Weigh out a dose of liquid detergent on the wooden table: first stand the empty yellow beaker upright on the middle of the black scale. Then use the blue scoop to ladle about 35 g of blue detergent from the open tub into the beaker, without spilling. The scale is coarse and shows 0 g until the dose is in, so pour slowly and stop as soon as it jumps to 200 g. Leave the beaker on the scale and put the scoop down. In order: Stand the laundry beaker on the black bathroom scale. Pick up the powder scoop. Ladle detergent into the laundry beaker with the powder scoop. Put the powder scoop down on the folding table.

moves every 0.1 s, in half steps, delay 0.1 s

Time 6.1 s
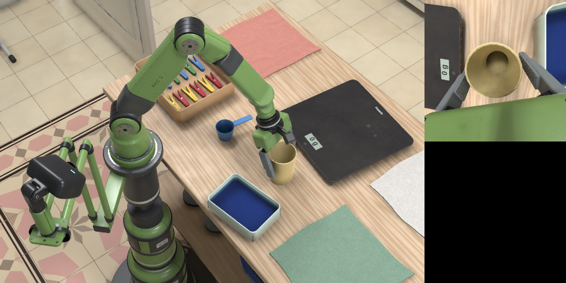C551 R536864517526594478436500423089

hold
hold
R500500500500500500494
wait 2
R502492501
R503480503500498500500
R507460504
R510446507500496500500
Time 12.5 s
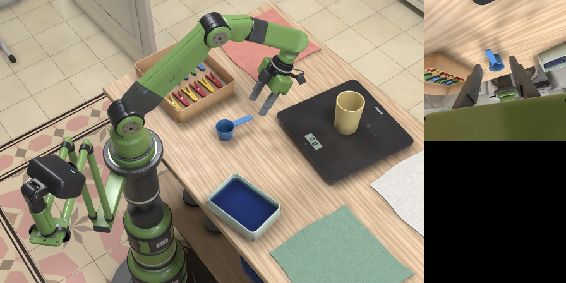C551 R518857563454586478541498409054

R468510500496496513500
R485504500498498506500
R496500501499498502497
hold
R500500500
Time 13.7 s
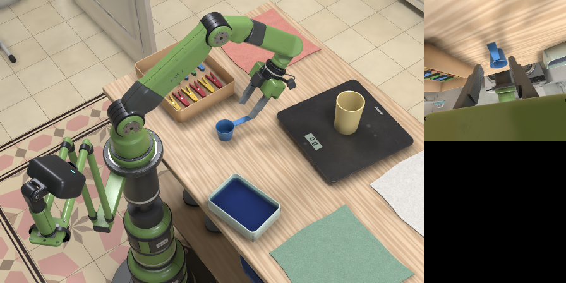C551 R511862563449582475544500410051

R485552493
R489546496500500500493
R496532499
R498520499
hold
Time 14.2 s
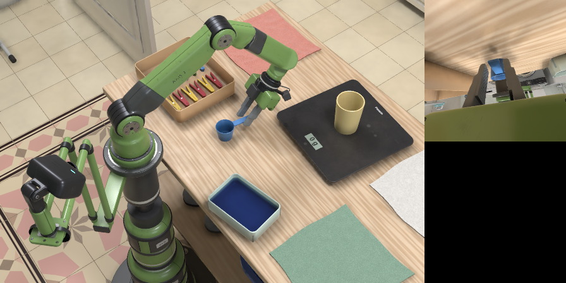C551 R508872562448582474544500410031

hold
hold
R500500500500500500469
hold
hold
hold
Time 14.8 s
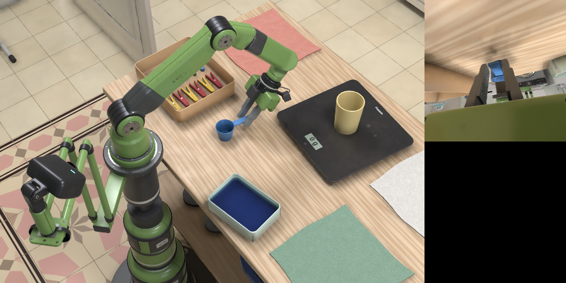C551 R508873562448582475544500410021

hold
hold
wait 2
R501490498501500498500
R501478496503500497500
R502456494504498495500
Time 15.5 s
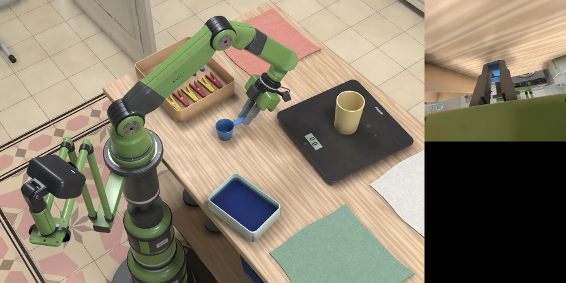C551 R508872562449582475544500410017

R501440490506496494500
R503430478507492490500
R506432462511492487500
R509446440516488482500
R510462421519486479500
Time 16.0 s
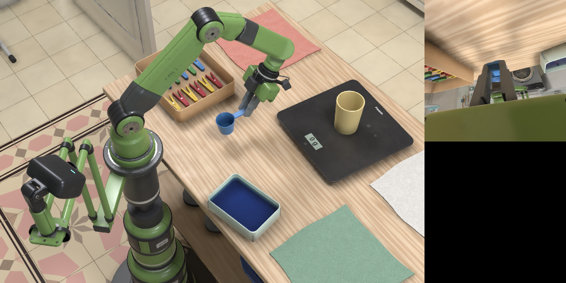C551 R509858558457587478548502412017

R508476408520484475500
R510480401522484471500
R510484396522484471500
R511484392524484472500
R510484394524482472500
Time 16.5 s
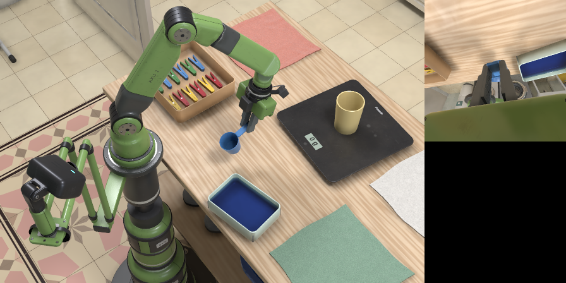C551 R511852538477597489559505419017

R512482397522482471500
R512482397522484471500
R511482399522484471500
R508484408519484474500
R508488423515486478500
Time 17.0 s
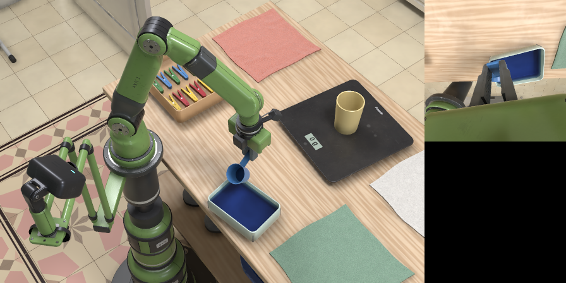C551 R513847509505599510572504430017

R507494445511490485500
R504498468507494490500
R500500485
hold
R500500500
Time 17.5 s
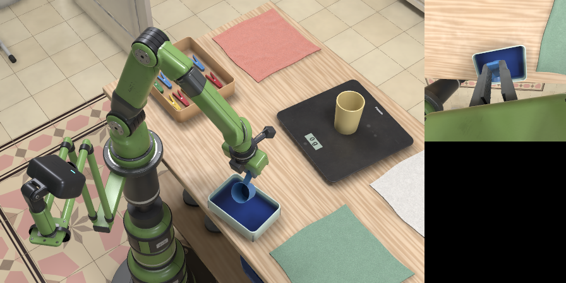C551 R514845496517597520577500436017

hold
hold
R498506499503500497500
R497514495508500494500
R492528491516500490500
R489538488519498485500
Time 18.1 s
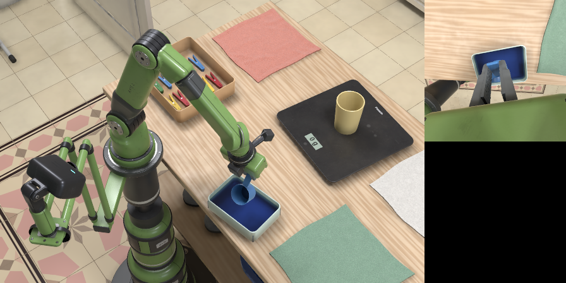C551 R514847495519595523577500436017

R486542485522500482500
R488540484521500481500
R492534487517500486500
R494526492511500491500
R495516494506500494500
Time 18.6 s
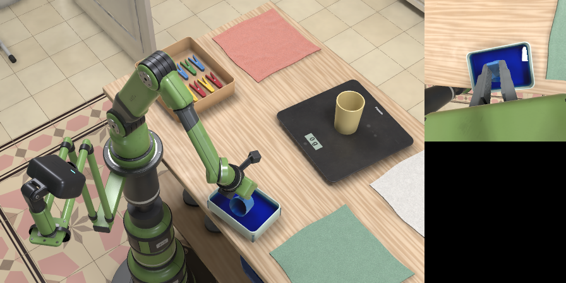C551 R511857492532587539577500436017

R497508497503500497500
hold
R500502500
hold
hold
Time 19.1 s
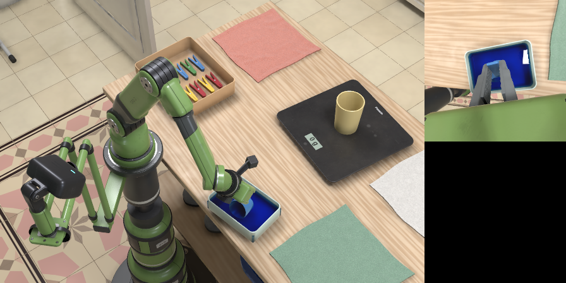C551 R511858492534585541577500436017

R501502503497500501500
R503502505494500505500
R506504508489500509500
R509504511483498514500
R512508516478498518500
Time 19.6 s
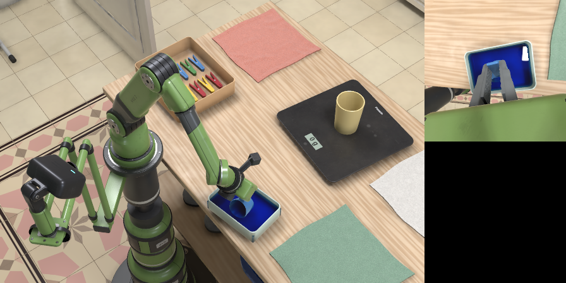C551 R511858493530588536577500436017

R513508519472500523500
R515508519469500524500
R517506520469500524500
R517496520469500524500
R517486520469500524500
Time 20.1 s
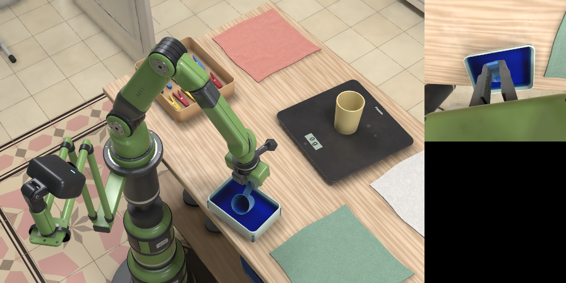C551 R515860497510599513578500437017

R515472517469500524500
R517462518468498521500
R524454524470496516500
R533454536474490511500
R546460548475484505500
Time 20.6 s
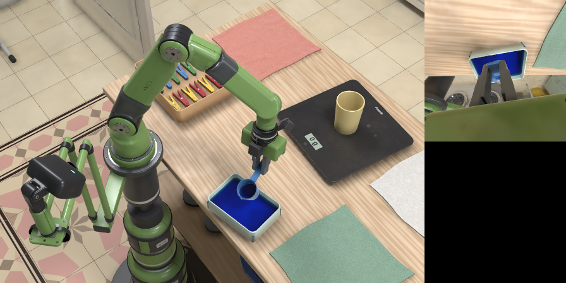C551 R520851503493599487579498439017

R557468558477478499500
R567472567482472492500
R573476575485468489500
R578476579485466487500
R579476582483466486500
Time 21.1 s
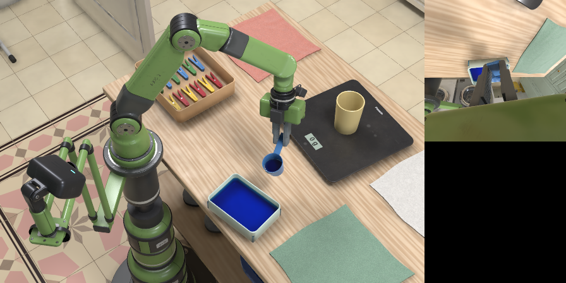C551 R536843519501595469590485459017

R579476582484466484500
R579478582484466484500
R579476582485464487500
R579476582485464487500
R579478582485466487500
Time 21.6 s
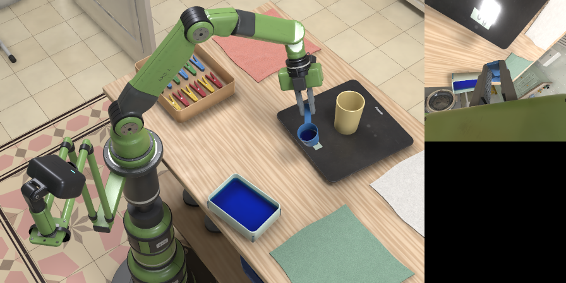C551 R556837539523588459595471491017

R578480584486468485500
R577486583486472483500
R573492580489474482500
R570498577491478482500
R567502574493480481500
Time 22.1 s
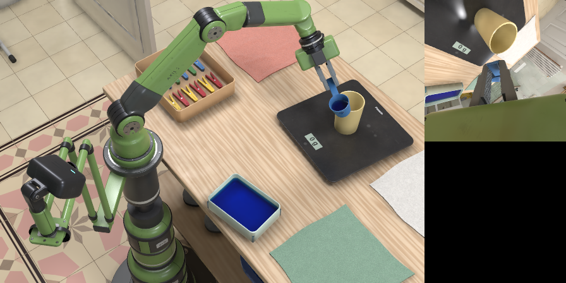C551 R576834559544579457590460518017

R555506564495484484500
R545506550498486487500
R533504534499490491500
R521502521498494493500
R509500511
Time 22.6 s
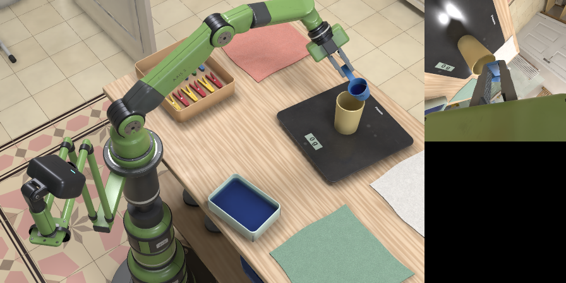C551 R588835572557572461582451530017

hold
hold
hold
hold
hold
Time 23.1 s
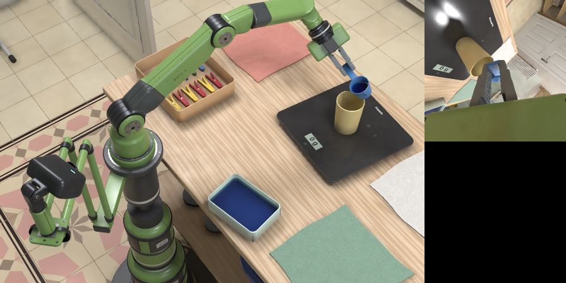C551 R589835573559571461581450531017

R501500498502500492500
R500502500504500487500
R500502500507500483500
R499502502508500482500
R500500500508500482500
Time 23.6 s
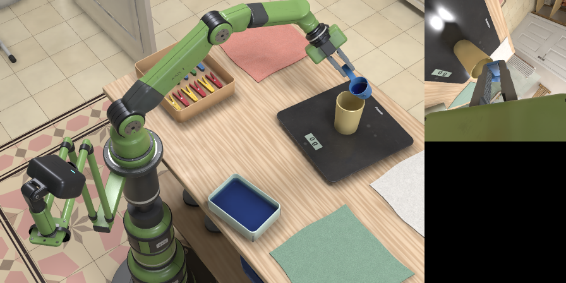C551 R589835573565567463576442529017

R498500499505500485500
R498500499504500487500
R498500499504500487500
R498500499507500485500
R498500499507500485500
